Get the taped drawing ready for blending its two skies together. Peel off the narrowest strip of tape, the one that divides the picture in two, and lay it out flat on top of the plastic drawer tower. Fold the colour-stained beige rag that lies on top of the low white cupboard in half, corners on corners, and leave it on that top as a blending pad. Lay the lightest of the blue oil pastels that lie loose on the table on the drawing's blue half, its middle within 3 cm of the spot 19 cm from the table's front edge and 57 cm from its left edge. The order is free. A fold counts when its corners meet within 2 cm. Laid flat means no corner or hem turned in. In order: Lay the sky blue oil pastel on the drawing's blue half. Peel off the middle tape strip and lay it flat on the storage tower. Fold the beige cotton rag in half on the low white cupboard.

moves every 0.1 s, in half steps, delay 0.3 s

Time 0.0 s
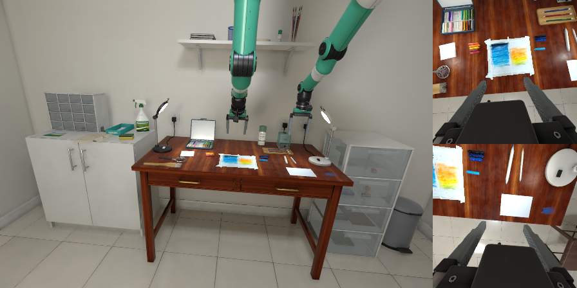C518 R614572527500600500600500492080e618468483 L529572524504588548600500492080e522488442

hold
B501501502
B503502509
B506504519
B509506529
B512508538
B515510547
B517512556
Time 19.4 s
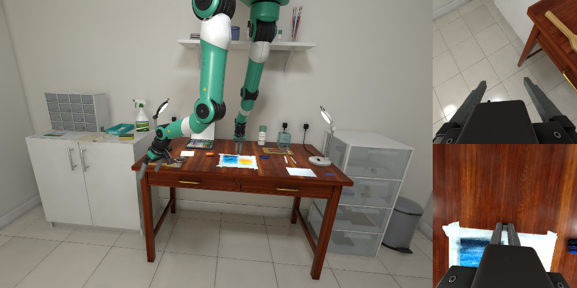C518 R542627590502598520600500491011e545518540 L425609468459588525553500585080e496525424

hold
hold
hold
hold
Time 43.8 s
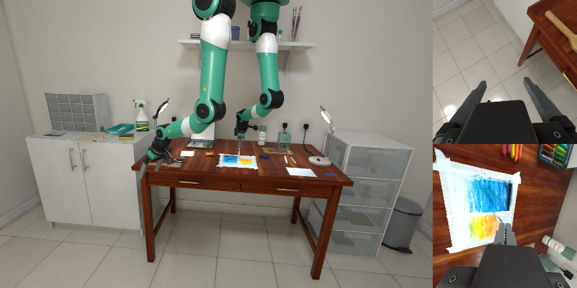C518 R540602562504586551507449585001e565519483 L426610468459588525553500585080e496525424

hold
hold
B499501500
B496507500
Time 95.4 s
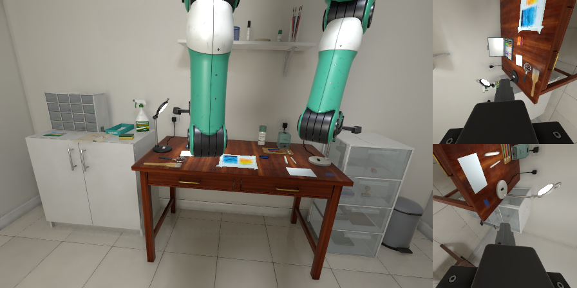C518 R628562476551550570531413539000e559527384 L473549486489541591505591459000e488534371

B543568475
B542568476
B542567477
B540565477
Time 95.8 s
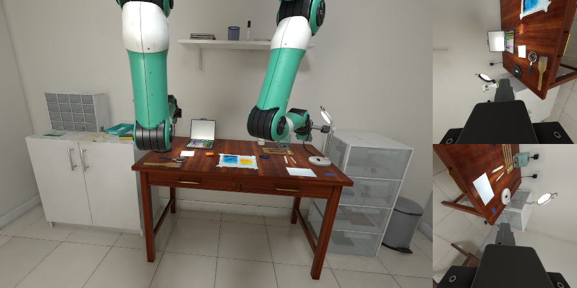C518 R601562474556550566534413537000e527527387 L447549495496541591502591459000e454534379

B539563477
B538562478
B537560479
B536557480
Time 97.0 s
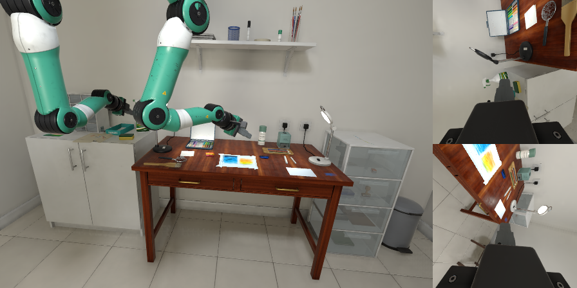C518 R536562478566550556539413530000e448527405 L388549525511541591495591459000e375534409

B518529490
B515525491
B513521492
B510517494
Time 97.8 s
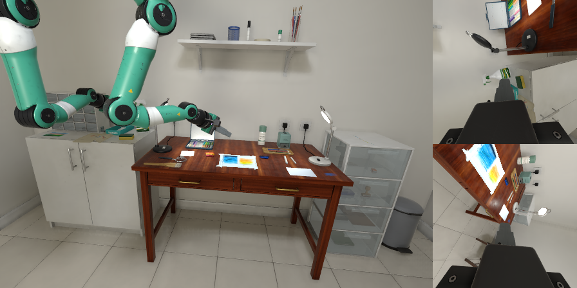C518 R517562482569550552541413528000e425527413 L371549535516541590493591460000e352534420

B504507499
B507514497
B511522495
B514529493
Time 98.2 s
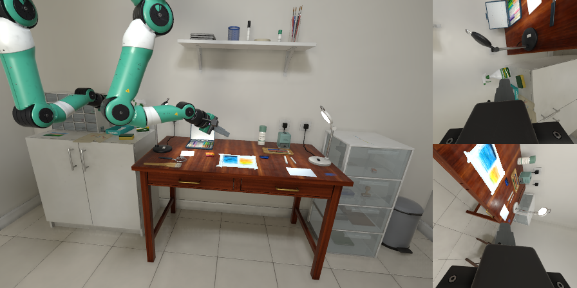C518 R515562482569550552541413528000e423527414 L370550536516541590493591460000e350534422

B518536492
B521542491
B525548490
B527553489
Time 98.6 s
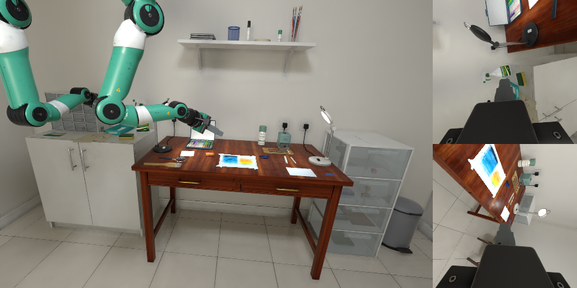C518 R505562484570550551541413528000e412527417 L360549541518541590492591460000e339534426

B529558487
B531561486
B533564485
B535567485
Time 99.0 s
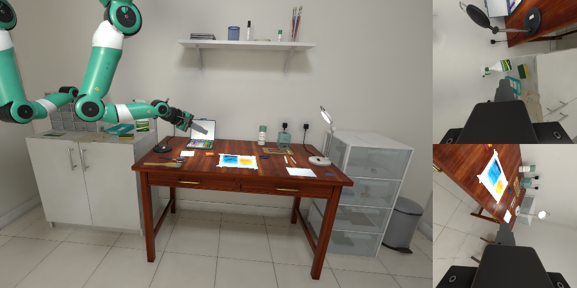C518 R485562489572550549542413526000e390527425 L342549550520541589491591460000e318534436

B536569485
B536570485
B536570485
B535569485
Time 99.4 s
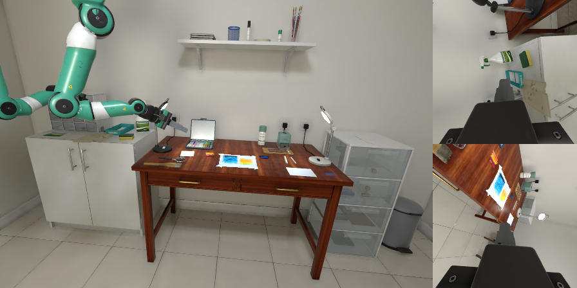C518 R456562497574550546544413524000e362527436 L316549565524541588489591461000e290534450

B535567485
B533565485
B532562486
B530559487
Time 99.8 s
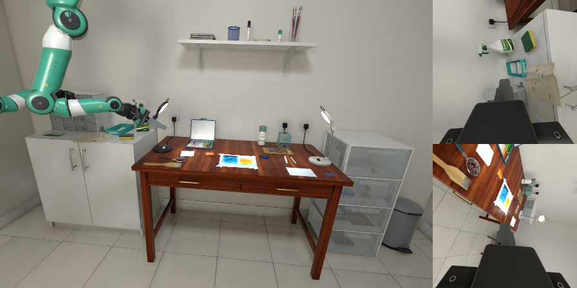C518 R433562504575550543544413523000e333527448 L296549577528541587488591461000e262534465

B528554488
B525549489
B522544491
B519538492
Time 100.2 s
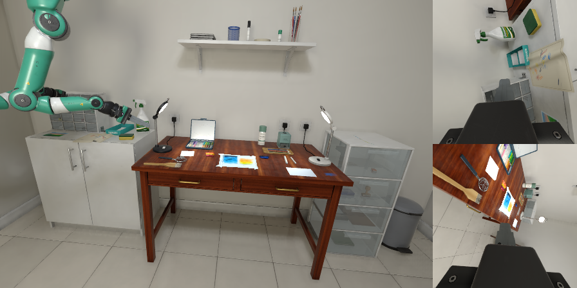C518 R411562512577550540545413521000e309527460 L277549590531541586486591462000e239534480

B515531493
B512523495
B508516496
B505509498
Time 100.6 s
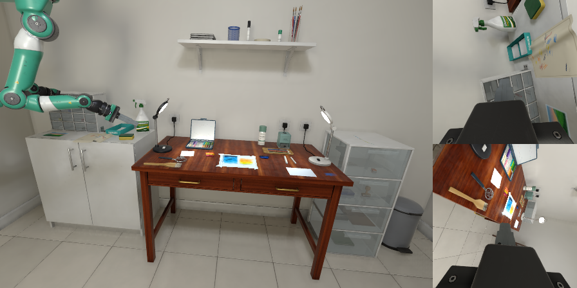C518 R396562518578550538546413520000e293527468 L263549600533541585485591462000e224534490

hold
hold
hold
hold
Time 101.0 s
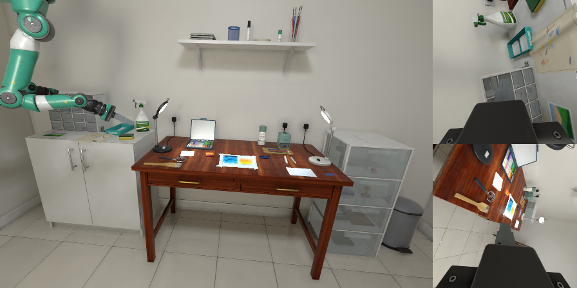C518 R393562520578550537546413520000e289527471 L261549602534541585485591462000e219534493

hold
R500502500 L500502500
R500512500e500512500 L500512500e500512500
R500526500e500526500 L500526500e500526500
R500542500e500542500 L500542500e500542500
R500556500e500550500 L500556500e500550500
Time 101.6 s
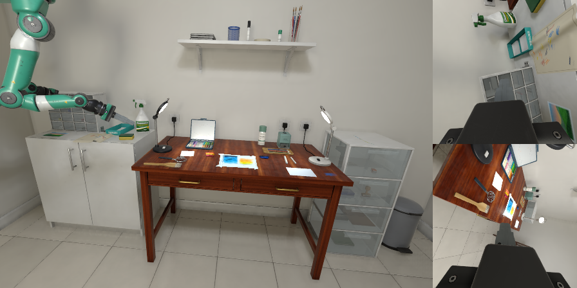C518 R393563519578550537546413520000e289527471 L261550602534541585485591462000e219534493

R500564500e500554500 L500564500e499554498
R500564500e500556500 L500564500e499556498
R500562500e500556500 L500562500e499556498
R500554500e500556500 L500556500e500556500
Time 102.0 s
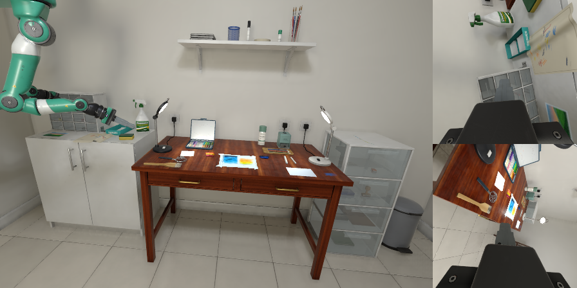C518 R393569520578550537546413520000e289534471 L261556602534541585485591462000e219542493

R500554500e500556500 L500554500e500556500
R500554500e500556500 L500554500e500556500
R500556500e500556500 L500554500e500556500
R500556500e500556500 L500554500e500556500
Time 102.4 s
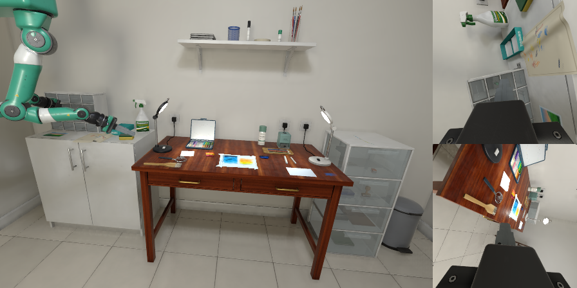C518 R393580520578550537546413520000e289544471 L261568602534541585485591462000e219551492

R500556500e500556500 L500556500e500556500
R500556500e500556500 L500558500e500556500
R500554500e500556500 L500556500e500556500
R500556500e500556500 L500556500e500556500
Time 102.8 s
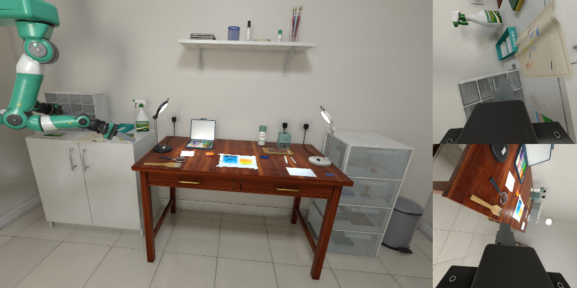C518 R393589520578550537546413520000e289553471 L261575602534541585485591462000e219560492

R500554500e500556500 L500552500e500556500
R500546500e500556500 L500546500e501556502
R500534500e500546500 L500534500e501546502
hold
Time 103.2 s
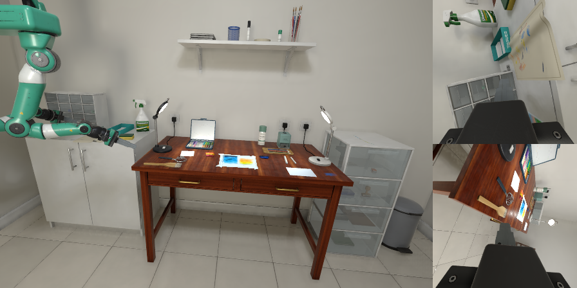C518 R393598520578550537546413520000e289562471 L261585602534541585485591462000e219569492

hold
hold
R498502510500496500500
R491500554500482500500
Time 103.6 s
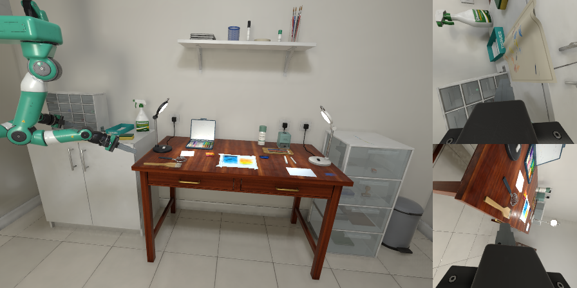C518 R393603519578550537546413520000e289567471 L261590602534541585485591462000e219575493

R478498605500464500500
R463496647501450497500
R448496662501444497500
R431496663502442499500
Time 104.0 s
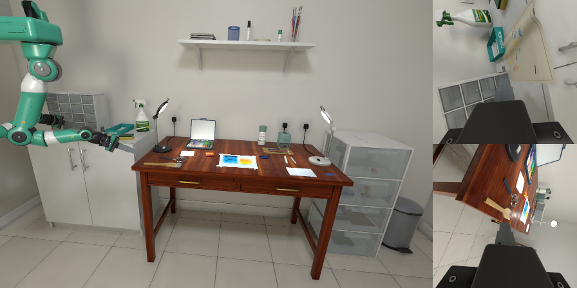C518 R392603523577550541545413522000e292568469 L261590602534541585485591462000e219575493

R418494659502442499500
R407492653502444499500
R398490646502444499500
R386488636502446499500
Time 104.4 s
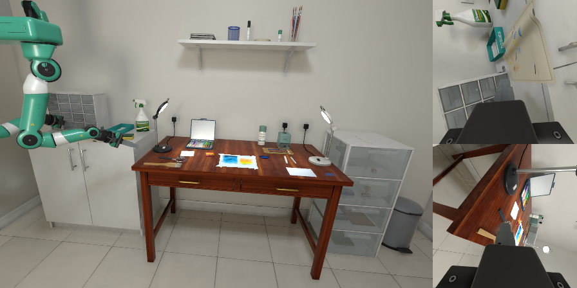C518 R384602548562549562535413533000e303571468 L261590602534541585485591462000e219575493

R376488627502446499500
R366486619502446499500
R359486608503446501500
R353484598503448501500
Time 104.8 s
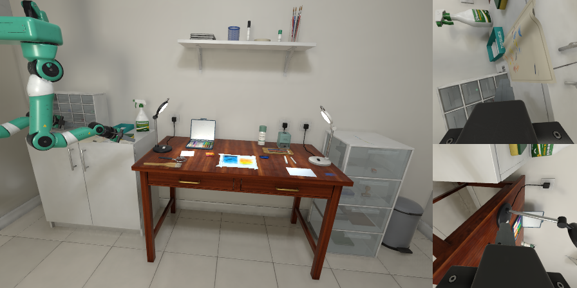C518 R368600571542548577523412542000e312573472 L261590602534541585485591462000e219575493

R348484587503448501500
R341482577502450499500
R338482568502450499500
R332482555502452499500
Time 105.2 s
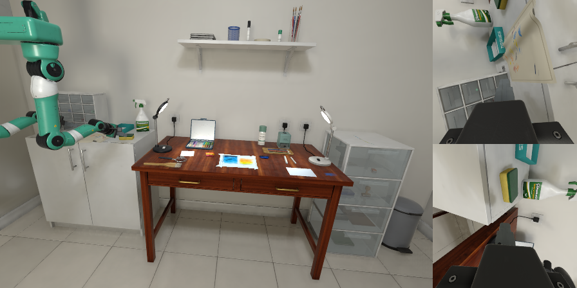C518 R346598589519547586510412545000e317574478 L261590602533541585485591462000e219575493

R340482543502454499500
R381486527501466502500
R432492514
hold
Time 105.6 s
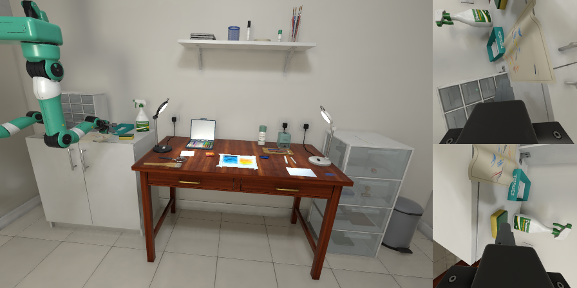C518 R320595599496546589497411546000e319575485 L261590602533541585485591462000e219575493

R494498501500496500500
hold
hold
hold
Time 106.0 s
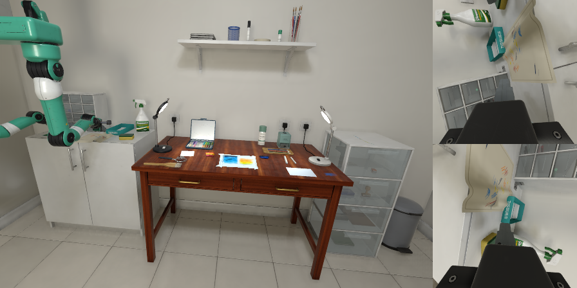C518 R309594602486546588493411545000e319575487 L261590602534541585485591462000e219575493

R497510528493504499500 L500500500500500500540
R492520553487510499500
R488528579480512498500
R487528586478514499500
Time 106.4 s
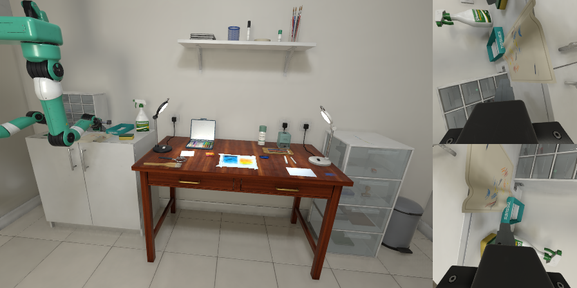C518 R309594602485546588492411545000e319575488 L261590602534541585485591462002e219575493

R486528584475514498500
R486528584475516498500
R486530580475516498500
R487532575476516500500
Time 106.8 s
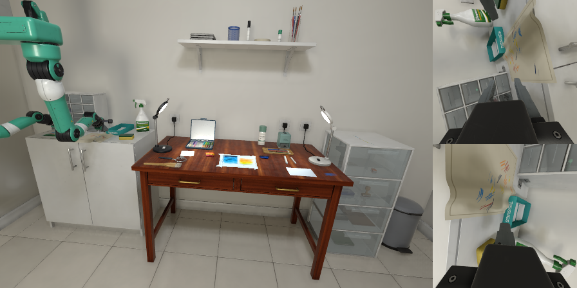C518 R306599617493557582496418557000e317572504 L261590602533541585485591462040e219575493

R488534564474516500500
R488536553472516501500
R490536542472514501500
R491534534472514501500
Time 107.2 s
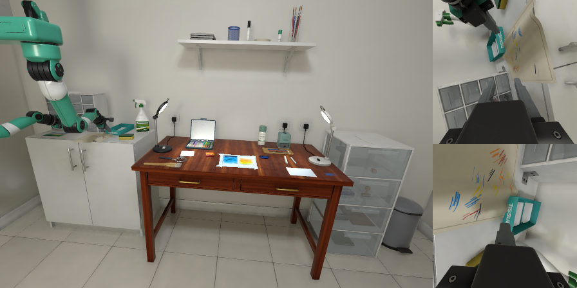C518 R304604628499567574500426567000e313565522 L261590602533541585485591462040e219575493

R495532524474510500500
R497526514478506501500
R500522504
R500516500492500501500
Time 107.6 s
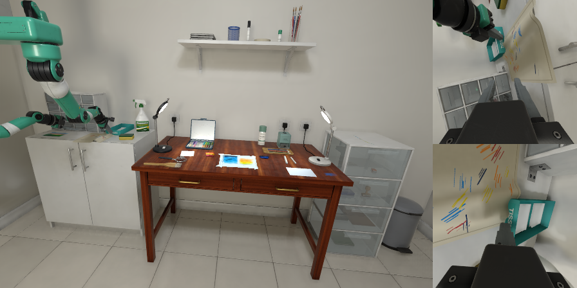C518 R303610635505577563506437577000e310554536 L261590602533541585485591462040e219575493

R500512500
R500508500
R500506500
hold
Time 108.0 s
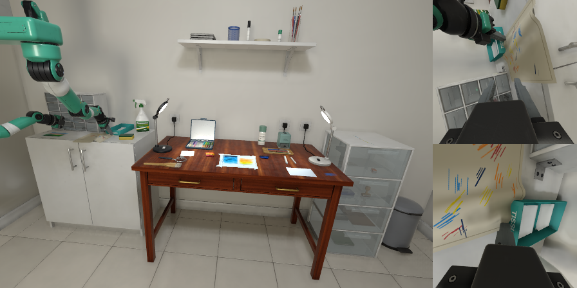C518 R303613635505581558507442581000e309549541 L261590602534541585485591462040e219575493

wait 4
R499504498
R499506498499500498510
R500508500499500498509
hold
R499512494
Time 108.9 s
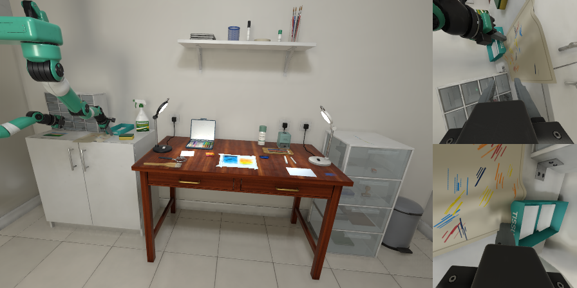C518 R303613635505581558507442581000e309548541 L261590602534541585485591462040e219575493

R501510497498500501509
hold
R501510497
R500510496
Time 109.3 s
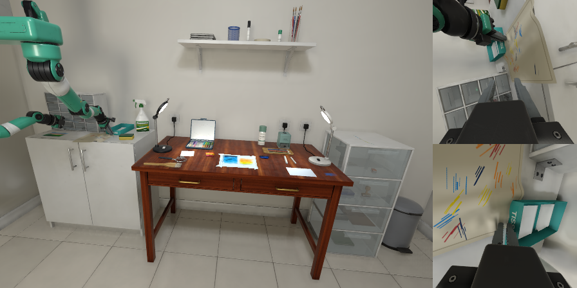C518 R303613636505581558507441581007e309548542 L261590602534541585485591462040e219575493

R501510497497500499510
hold
R500512496
R501510497
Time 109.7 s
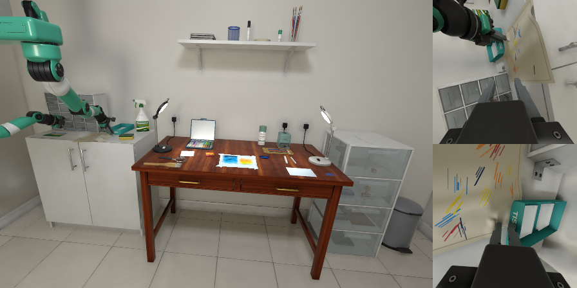C518 R303612637505581559507441580017e309547542 L261590602534541585485591462040e219575493

hold
R501510497
R502508499
hold
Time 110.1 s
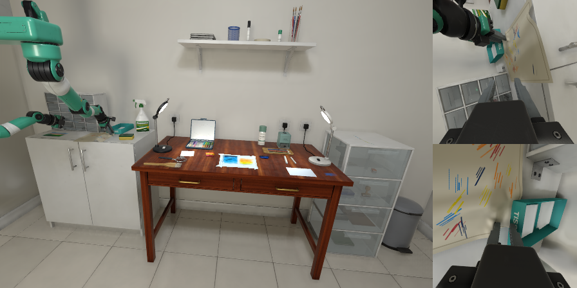C518 R303612637505581558507441581019e309546543 L261590602534541585485591462040e219575493

R501508497500500500500
hold
hold
hold
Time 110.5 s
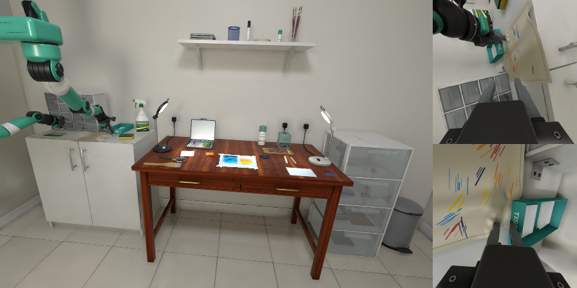C518 R303612638505581558507442581020e309545544 L261590602534541585485591462040e219575493

hold
R500510496498500501508
R500510496496500502500
R500512496494500501500
R499514494494500501510
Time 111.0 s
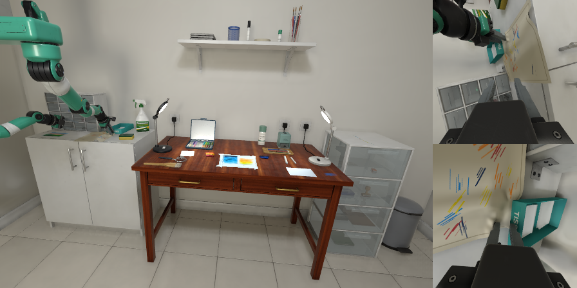C518 R303612638505581558507441581020e309545544 L261590602534541585485591462040e219575493

R501514493494500501500
R500516489494500501500
R500516489494500501500
R499516487494500501510
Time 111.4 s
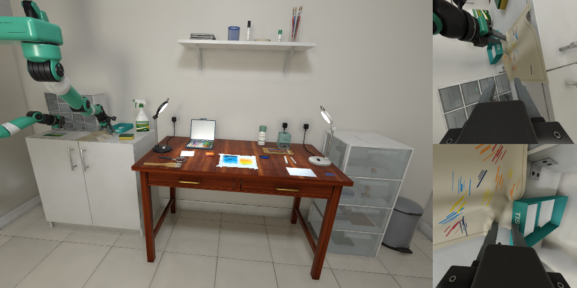C518 R303611639505582557507443582028e309543545 L261590602534541585485591462040e219575493

R501514487
R500516485
hold
R501516487496500500500
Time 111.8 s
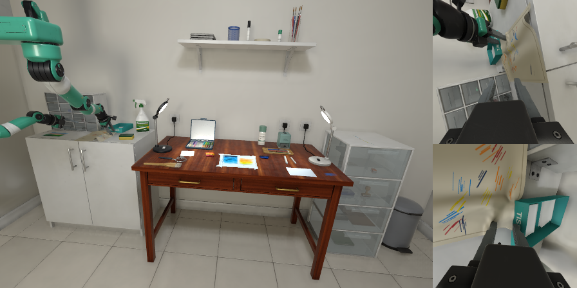C518 R303611639504583556507444583034e309542546 L261590602534541585485591462040e219575493

hold
hold
R501516487
hold
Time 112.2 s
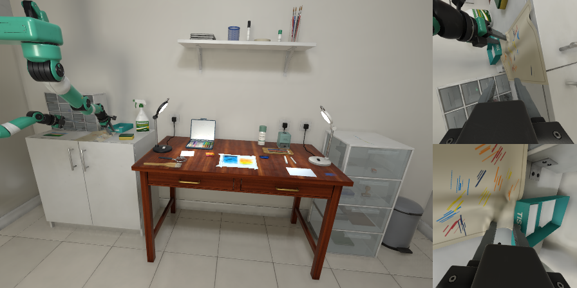C518 R303611638504583555507444583035e309542546 L261590602534541585485591462040e219575493

hold
R501516487
hold
hold
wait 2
